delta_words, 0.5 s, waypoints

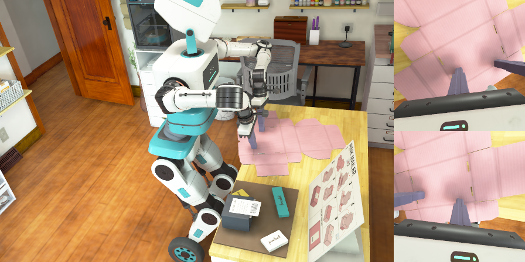R 142 1047 1349, 18 97 15, -36 21 -91, 0. L 195 1047 1475, 1 97 -22, -40 -20 -89, 0. Base. Camera 1846, -6 57 82, 99 11 0

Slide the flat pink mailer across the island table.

R left 19 down 5 away 2 cw 3 tipleft 1 L left 13 down 6 near 1 cw 3 tipleft 1 open 1 B500500500
